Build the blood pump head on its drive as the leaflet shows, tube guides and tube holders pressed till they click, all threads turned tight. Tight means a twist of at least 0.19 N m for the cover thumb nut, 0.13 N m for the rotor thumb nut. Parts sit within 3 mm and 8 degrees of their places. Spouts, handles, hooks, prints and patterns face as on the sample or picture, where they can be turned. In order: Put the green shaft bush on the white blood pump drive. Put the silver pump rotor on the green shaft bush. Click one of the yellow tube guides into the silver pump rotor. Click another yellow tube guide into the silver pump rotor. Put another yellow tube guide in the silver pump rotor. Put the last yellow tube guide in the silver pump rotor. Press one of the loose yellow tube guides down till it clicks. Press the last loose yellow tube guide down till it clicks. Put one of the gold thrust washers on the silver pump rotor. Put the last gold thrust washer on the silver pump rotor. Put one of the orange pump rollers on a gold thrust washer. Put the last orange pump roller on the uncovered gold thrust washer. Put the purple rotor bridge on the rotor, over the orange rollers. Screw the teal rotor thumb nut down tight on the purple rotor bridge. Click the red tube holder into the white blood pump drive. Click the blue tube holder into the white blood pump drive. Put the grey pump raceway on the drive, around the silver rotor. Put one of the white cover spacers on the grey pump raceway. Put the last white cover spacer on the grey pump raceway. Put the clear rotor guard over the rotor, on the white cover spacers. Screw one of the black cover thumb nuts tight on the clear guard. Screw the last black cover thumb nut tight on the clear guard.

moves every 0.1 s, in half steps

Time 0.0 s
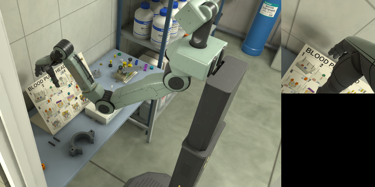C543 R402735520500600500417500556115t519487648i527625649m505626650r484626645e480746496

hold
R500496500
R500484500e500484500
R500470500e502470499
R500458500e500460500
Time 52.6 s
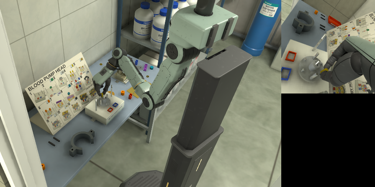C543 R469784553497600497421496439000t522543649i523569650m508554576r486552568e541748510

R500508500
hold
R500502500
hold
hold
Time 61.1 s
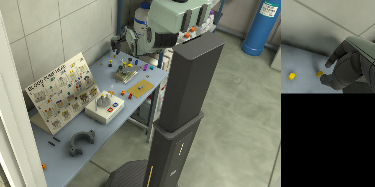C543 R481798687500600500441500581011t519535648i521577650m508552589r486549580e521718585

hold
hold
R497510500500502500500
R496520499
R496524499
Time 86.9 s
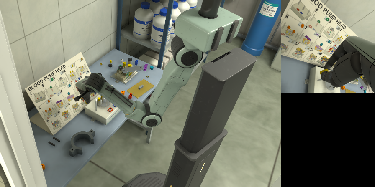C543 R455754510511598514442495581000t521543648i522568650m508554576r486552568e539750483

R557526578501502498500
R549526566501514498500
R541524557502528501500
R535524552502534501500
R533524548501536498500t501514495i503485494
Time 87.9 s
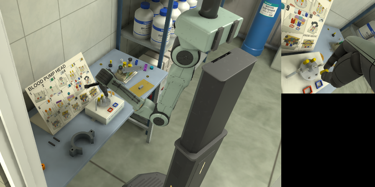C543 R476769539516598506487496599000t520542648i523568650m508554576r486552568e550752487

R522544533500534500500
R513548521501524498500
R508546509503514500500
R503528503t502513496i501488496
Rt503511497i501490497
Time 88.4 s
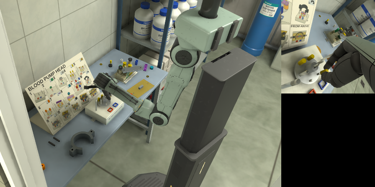C543 R481782546517598503510496599000t519542648i522568650m508554576r486552568e550752487

Rt503510497i501491497
Rt502506499i501494498
R500500500
R500504500499502502500
R500508500500502503500t501507498m500500501
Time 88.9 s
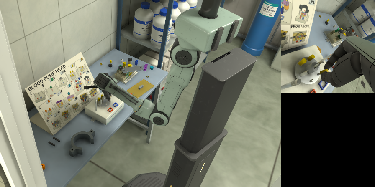C543 R481782546517599502511496599001t520541649i522568650m508554576r486552568e550752487

R500510500
R501510498
R500510500
R500508500
R500504500
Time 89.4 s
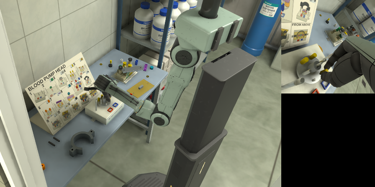C543 R481785546516599503511495599000t520542649i522569650m508554577r486552568e551752487

hold
R500500500
hold
R500502500t501509497i501491497r500500501
R500506500t502514495i502486495m500500501
R501512498t502517494i503483493m500499500
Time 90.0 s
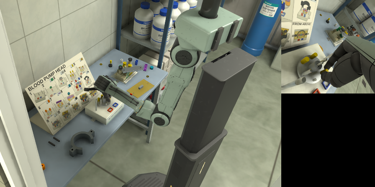C543 R481786546516599503511495599000t520542648i522568650m508554577r486552568e551752487

R501514498t502518494i503482493m500500499
R501514498r500500499
R501516498t503520494i503480493
R501522498t503523492i504477491
R503526500t504527490i505473488
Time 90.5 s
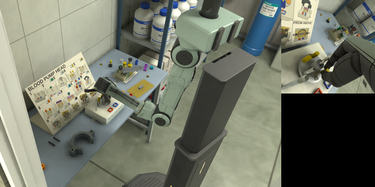C543 R481787545515599504511495599000t519544648i522568650m508554576r486552568e552752486

R504532498498500499500t504530487i506469485
Rt505533485i507466483
Rt506535484i507463481
hold
hold
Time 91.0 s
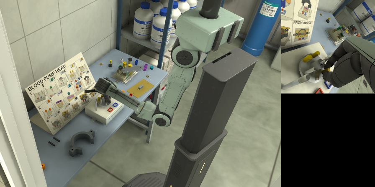C543 R481788545514599504511494599000t517545647i522568650m508554576r486552568e552752486

R502512501t505527489i505471487
R502500501t502509497i502490496
R499500502t500499500i499500500
Ri499500500
Ri499501500
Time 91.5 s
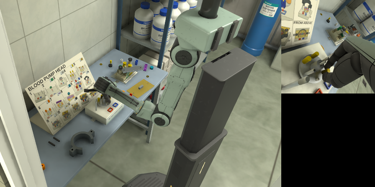C543 R480788546515599503511495599001t516542648i521570651m508554576r486552568e552752487

Rt500500499
R502500501t500498499i500502499
R502498501t501494500i500505499m500499503r500499503
Rt502493501i499506499m500497505r500499506
R500494500t502496501i499504500m500499509r500499506
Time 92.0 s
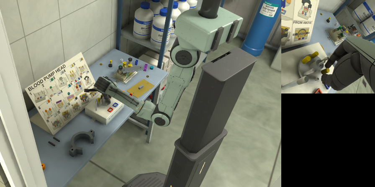C543 R481787546516599503511495599008t518537648i521575649m508552579r486551571e552752487

R500476500t502499501m500501506r500499507
R500456500m500500504r500499506
R500438503500496500500i500499500m500500503r500498505
R500426513500490500500
R505430538499482502500m500500503
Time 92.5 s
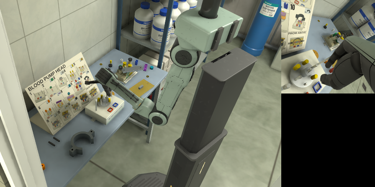C543 R481772548515599504505495600009t519536649i521576650m508552587r487548580e549751488

R510440563497474503500m499500503
R512456580499470504500
R513470585500472503500
R510482573500478503500
R505490553500486503500
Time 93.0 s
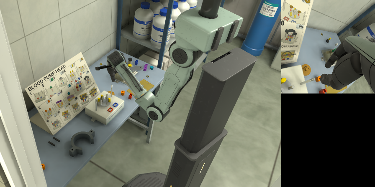C543 R484762568511599505481497598009t519536649i521576650m508552589r486548580e547751493

R503498528
R502500507
hold
hold
B501500500
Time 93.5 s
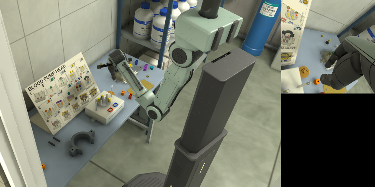C543 R484762570510599505480497598009t519536649i521576650m508552589r486548580e547751494

B508500500
B521500500
B534500500
B543500500
B546500500
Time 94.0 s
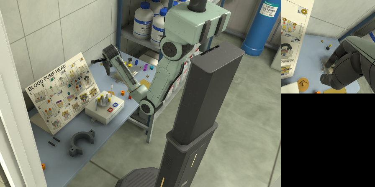C543 R473762583510599506480497598009t519536649i521576650m508552589r486548580e538751504

B544500500
R503498497 B536500500
B524500500
hold
hold
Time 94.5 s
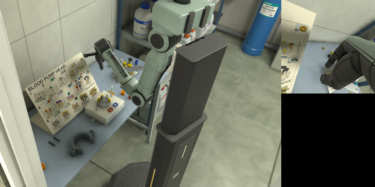C543 R464763594511599505480497598009t519536649i521576650m508552589r486548580e527751517

hold
hold
hold
hold
R502506520500498500500t500499500i500501500
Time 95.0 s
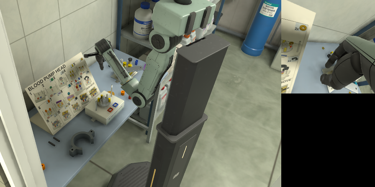C543 R464762594510599505480497598009t519536649i521576650m508552589r486548580e527751517

R508512540500492500500
R510520563499482502500
R510526583497472503500
R510530591498468506500
R512532593498466506500
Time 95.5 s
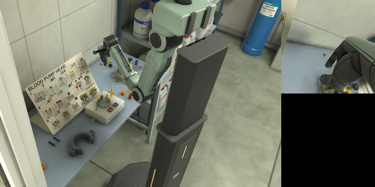C543 R466768612508600505461499592011t519535649i521577650m508552590r486548580e527750523

R515532590499466504500
R515530590499466504500
R512532590499466504500
R510534591499466504500
R510536589497466503500
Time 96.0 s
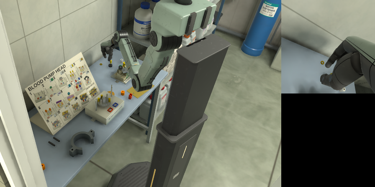C543 R470779639503600503431500572011t519535649i521577650m508552590r486548580e526745541

R512534583497468503500
R510530573500472503500
R508528563500474503500
R506528556499476502500
R506528549499480502500
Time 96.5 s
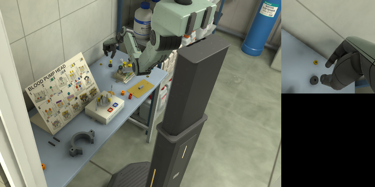C543 R472787658501600501415500552011t519535649i521577650m508552590r486548580e525734562

R504526542499484502500
R504526537499486502500
R503526534500486500500
R504532529500490500500
R502538523
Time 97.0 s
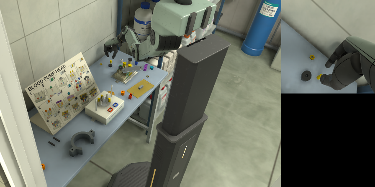C543 R473795667500600499409501542011t519535649i521577650m508552590r486548580e523721577

R501528511502498501500
R500510503
hold
hold
hold
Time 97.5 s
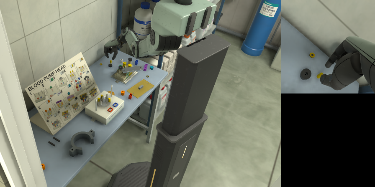C543 R473798668500600500409500541011t519535649i521577650m508552590r486548580e523718580

hold
R503510500
R506518499
R504524498
R501526498
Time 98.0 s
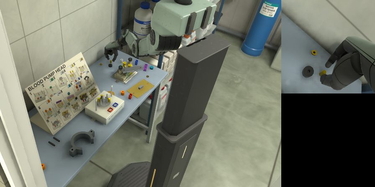C543 R474803668500600500409500541011t519535649i521577650m508552590r486548580e523717581

R500520500
R502514501
hold
R500502500
hold
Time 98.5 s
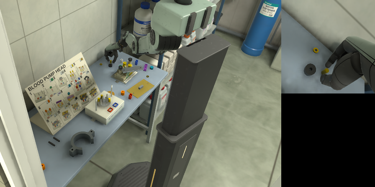C543 R474806668500600500409500541011t519535649i521577650m508552590r486548580e523714584

hold
Rt500502500
Rt500505500i500497500
hold
Rt500504500i500497500
Rt500504500i500496500
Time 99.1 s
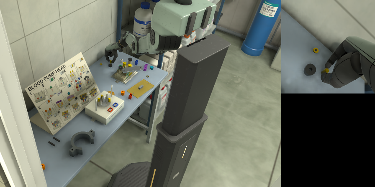C543 R474806668500600500409500541004t519540649i521574650m508552590r486548580e523714584

Rt500504500
Rt500504500i500496500
Rt500502500i500498500
Rt501504499i501495499m500500499r500500499
Rt501510496i502490496m501500496r500500497
R500496500t501514495i502486495r500500496
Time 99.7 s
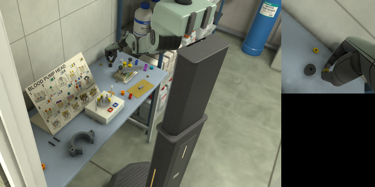C543 R474806668500600500409500541000t520544649i522571650m508552588r487548578e523714584

R498480499m500500496r500500496
R499462494t502514496m500500496r500500496
R498460480500498500500m500500496r500500497
R497464466500494500500m500500496r500501497
R497466459498492499500m500500496r500501497
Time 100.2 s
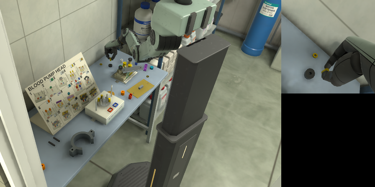C543 R474797664500600501408500539000t519545648i521570650m508552582r487548572e524724575

R495466452498490499500
R494468438500486500500m500500496r500501497
R495468424499482502500
R495466411499480502500
R493466401499478502500m500502499r500502499
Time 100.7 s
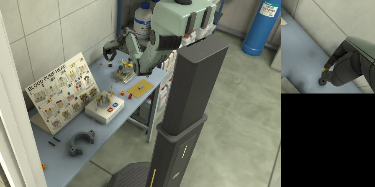C543 R473787646499600501404499526000t519545648i521570650m508552577r486550569e527736559

R491470397497476500500
R491472397497474500500
R493474396497476500500
R493474396497476500500
R491476394496476502500
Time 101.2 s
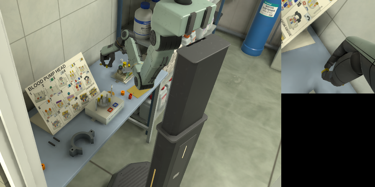C543 R471779617499600501400499504000t519545648i521571650m508554576r486552568e529745542

R491478394496476502500
R491478394497476500500
R493478396497476500500
R492480393496474502500
R492482393496474502500
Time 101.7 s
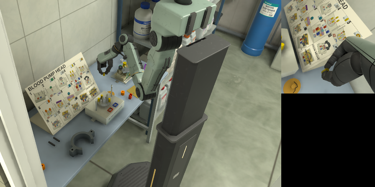C543 R468773587497600500402497482000t519545648i521571650m508554576r486552568e532750526

R491482394497476500500
R491482394499476502500
R493482396497478503500
R493484401496482502500
R495488418497488500500
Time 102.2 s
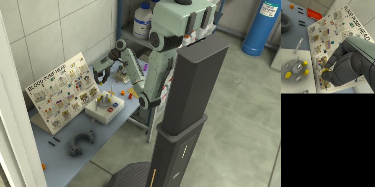C543 R467767559496600499408496462000t519545648i521571650m508554576r486552568e537752513

R495492439497492500500
R495496468
R498500490
hold
hold
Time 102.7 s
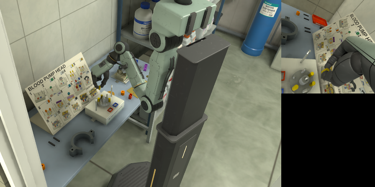C543 R466766550496600498409496459000t519545648i521571650m508554576r486552568e539752509

B499500500
B492500500
B480500500
B469500500
B466500501
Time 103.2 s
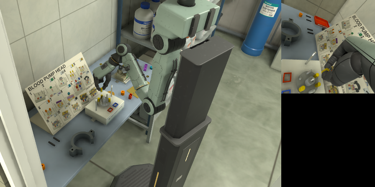C543 R470767545497600497409496459000t519545648i521571650m508554576r486552568e544752503

B473500501
B487500500
hold
hold
hold
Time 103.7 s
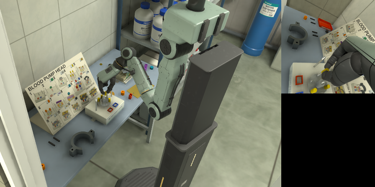C543 R475767539496600498409496459000t519545648i521571650m508554576r486552568e549752497

hold
hold
hold
hold
R497518503
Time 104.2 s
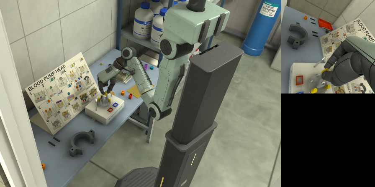C543 R476766539496600498409496459000t519545648i521571650m508554576r486552568e549752497

R502532501
R504546498
R503556500
R500552503
R497538503
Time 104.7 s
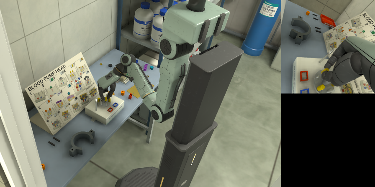C543 R476779539496600498409496459000t519545648i521571650m508554576r486552568e552752493

R499520502
hold
hold
hold
R506502499501494498500
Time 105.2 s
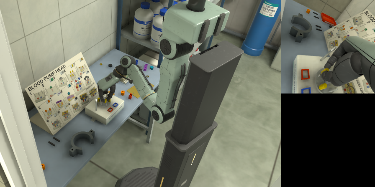C543 R476782539496600498409496459000t519545648i521571650m508554576r486552568e553752492

R510504500500490497500
R507504501500492497500
R501504498
R498506499t503513496
R500510500
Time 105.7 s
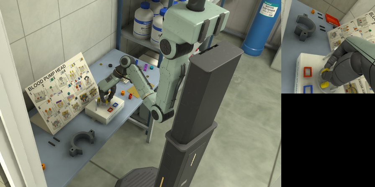C543 R477783539498600498411497454000t519545648i521571650m508554576r486552568e552752493

R500510500
R500508500
R500506500
hold
hold
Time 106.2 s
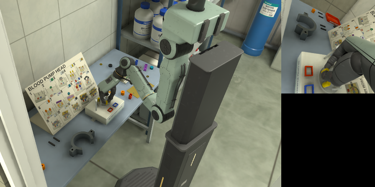C543 R477785539498600498411497454000t520545648i521570650m508554576r486552568e553752493

hold
R500504500t501507498i501493498
R500508500t500499500i500499500
R500506500i500501500
hold
Rt501500500i500501500
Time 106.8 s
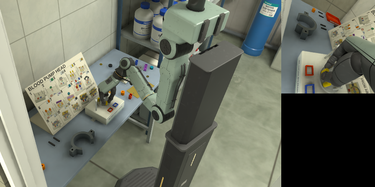C543 R477786539498600498411497454002t520543649i521572650m508554576r486552568e553752492

Rt501499500i500501500
R500498500t500496500i499504500
hold
R500496500t500496500i500502500m500500502r500499503
R500494500t500497500m500498508r500497507
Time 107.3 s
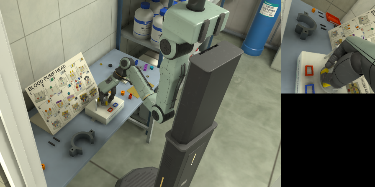C543 R477786539498600498411497454008t520539649i521576650m508554576r486551569e553752492

R500486500m500499505r500497508
R500478500m500499508r500499506
R500474500m499500506r500500505
R500476500m499500506
R500486500
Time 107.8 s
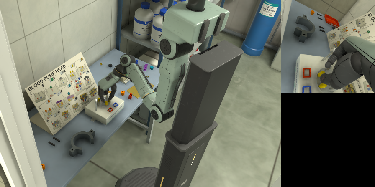C543 R477780539498600498411497454009t520537649i521576650m508553588r487549579e552752494

R500496500m500500502
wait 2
Rt505501500i499505501m500500501
Rt532516496i499528501m499503520r500499508
Rt554537482i503564490m497532553r498510540
Rt553556463i509579472m497594552r494559563
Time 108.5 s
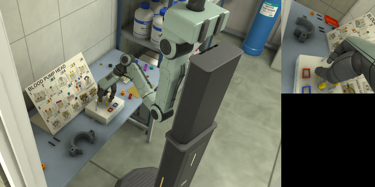C543 R477780539498600498411497454012t553552645i521608651m507557616r487547594e552752494

Rt524564450i511559469m498617515r491611536
Rt497553456m501595477r493611493
Rt485531474i510548470r497566472
Rt489511492i505537480m501511489r500518487
R480492481t496493507i501515496m499475517r501494505
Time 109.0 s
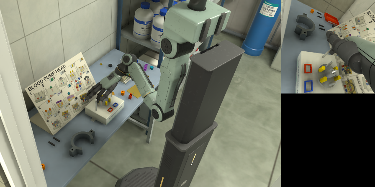C543 R480780541499600498411499455013t571623589i525627646m506682624r477671619e552752494

Rt494475515i497482507m499419524r503442525
Rt483458515i498446505m501383487r507393501
Rt468449503i501440500m503407450r508396455
R500500500t466455493i501455497m501456444r506441442
Rt478472495i501485497m501490471r502485463
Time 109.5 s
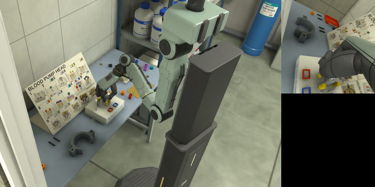C543 R477780538498600498411498454000t546575603i523569652m507557607r485553606e552752494

Rt488487498i500498499m501498491
Rt496498497i500495499r500500493
R496504502501500498500t498499498i500497499m500500499
R492512504503500497500t498500498i500497499
R493512502503500497500t498500497
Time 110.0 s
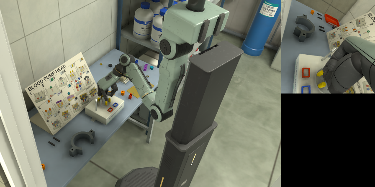C543 R477781539499600499411499454000t529553599i523559649m508553590r487548580e551752494

hold
R500500500
hold
hold
R500506500
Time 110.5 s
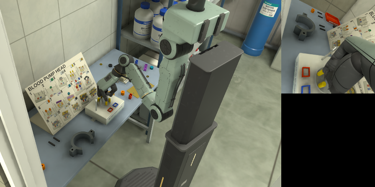C543 R476781539500600500411500454000t527553596i523558649m508553590r487548580e551752494

R498514499
R498516499
R501516498
R503524500
R503532500501500498500
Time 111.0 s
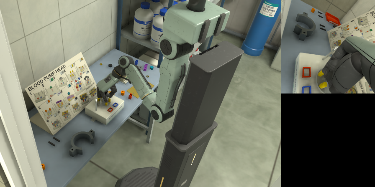C543 R476783539499600500411499454000t527553596i524555648m508553590r487548580e552752494

R504538501
R507542501
R509544502i499505502
hold
Ri499507502
